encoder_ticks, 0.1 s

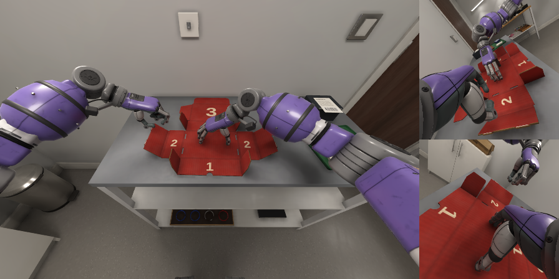R joints 92 29 -68 80 90 -63 -43, 549 -20 16, 1 2 -100, 11 99 3, 94, tips 14 -8 123, 21 102 125, 4 101 125, -13 103 121. L joints 89 49 -52 80 109 -72 -60, 561 186 93, 4 -20 -98, -19 96 -21, 11, tips 18 -28 107, 18 -65 108, 6 -44 74, -10 -40 66. Torso joints 385. Base. Head 0 48. Camera 176 -1 443, 67 0 -74, 0 -100 0
3095,2372,1278,2958,3068,1327,1555,94,14,-8,123,21,102,125,4,101,125,-13,103,121,3058,2604,1453,2953,3290,1232,1365,11,18,-28,107,18,-65,108,6,-44,74,-10,-40,66,385,0,0,2048,2048,2595

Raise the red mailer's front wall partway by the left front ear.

3087,2357,1267,2928,3064,1327,1538,95,10,-3,124,21,102,125,2,113,125,-13,103,121,3061,2599,1452,2942,3291,1229,1360,11,18,-29,107,18,-66,108,6,-44,74,-11,-40,66,384,0,0,2048,2048,2595
